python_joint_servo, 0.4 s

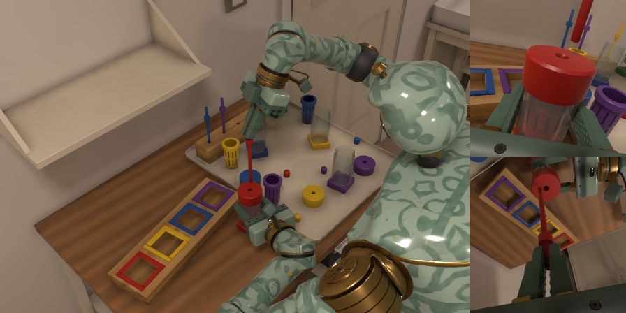R joints 103 21 -61 101 -127 116 155, 482 -5 304, 17 39 -91, -92 40 0, 7. L joints 56 30 -92 124 -12 -85 -69, 480 4 84, 92 -38 -13, -38 -92 1, 54. Torso joints 265. Base. Camera -66 707 1017, 48 -58 -66, -79 -61 -4
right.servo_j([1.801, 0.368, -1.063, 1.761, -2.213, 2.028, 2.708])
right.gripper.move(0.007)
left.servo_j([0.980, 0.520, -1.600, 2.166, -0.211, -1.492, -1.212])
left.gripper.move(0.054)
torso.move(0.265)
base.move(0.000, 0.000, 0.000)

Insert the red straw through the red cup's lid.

right.servo_j([1.792, 0.350, -1.066, 1.775, -2.215, 2.021, 2.717])
right.gripper.move(0.000)
left.servo_j([0.980, 0.521, -1.598, 2.167, -0.206, -1.493, -1.213])
left.gripper.move(0.044)
